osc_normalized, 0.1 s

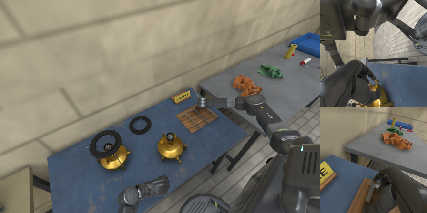R 574 -497 29, 41 -9 -91, -19 -98 1, 45, tips 15 5 124, 15 88 126, 6 43 74, -10 40 66, -21 39 60. L 358 138 98, 38 -60 -71, 81 58 -6, 15, tips 15 -26 124, 15 -67 125, 6 -43 74, -10 -40 66, -21 -39 60. Base. Camera 161 281 939, 52 -43 -74, -68 -73 -5

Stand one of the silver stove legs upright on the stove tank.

[-0.001, 0.002, -0.007, 0.000, 0.000, 0.000, 0.06, 0.000, 0.000, 0.000, 0.000, 0.000, 0.000, 0.000, 0.000, 0.000, 0.000, 0.000, 0.000, 0.000, 0.000, 0.000, 0.000, 0.000, 0.000, 0.000, 0.000, 0.000, 0.69, 0.000, 0.000, 0.000, 0.000, 0.000, 0.000, 0.000, 0.000, 0.000, 0.000, 0.000, 0.000, 0.000, 0.000, 0.000, 0.000, 0.000, 0.000]
